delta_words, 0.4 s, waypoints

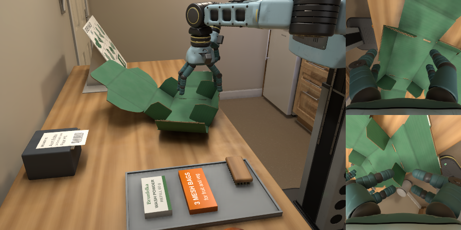R 118 325 1104, -25 88 -41, 53 48 70, 29, tips 19 -23 109, 19 23 109, -19 23 109, -19 -23 109. L 79 323 855, 0 100 0, -99 0 -17, 106, tips 19 61 131, 19 -61 131, -19 -61 131, -19 61 131. Base. Camera 1322, -1 44 90, 100 2 0

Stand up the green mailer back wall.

R right 36 down 5 near 53 tipaway 2 cw 27 tipright 2 open 1t500500500i500501500m500501501r500499500 L left 1 away 1 tipaway 0 close 1t500500500i500501500m500500500r500500500 B500500500
